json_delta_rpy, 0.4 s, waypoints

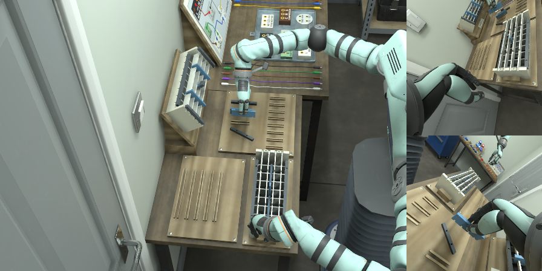R 576 -173 132, 0 7 -100, 0 100 7, 2, tips 12 32 105, 18 47 106, 3 47 105. L 480 348 188, 0 0 -100, -77 64 0, 14, tips 13 -26 104, 18 -53 106, 3 -53 106. Base. Camera 462 1104 1523, 13 -63 -76, -99 -14 -6

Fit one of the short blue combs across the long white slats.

{"right": {"position": {"x": -44.5, "y": 137.4, "z": 0.7}, "rotation": {"roll": 0.3, "pitch": 0.1, "yaw": 0.1}, "grip": 0.00, "thumb": {"thumb_x": 0.3, "thumb_y": 5.7, "thumb_z": -2.3}, "index": {"index_x": -0.3, "index_y": -3.0, "index_z": -1.5}, "middle": {"middle_x": 0.3, "middle_y": -2.6, "middle_z": -1.2}}, "left": {"position": {"x": 0.1, "y": 0.3, "z": 0.0}, "thumb": {"thumb_x": 0.2, "thumb_y": -0.1, "thumb_z": 0.0}, "index": {"index_x": 0.3, "index_y": -0.5, "index_z": -0.5}, "middle": {"middle_x": 0.0, "middle_y": 0.1, "middle_z": -0.1}}}
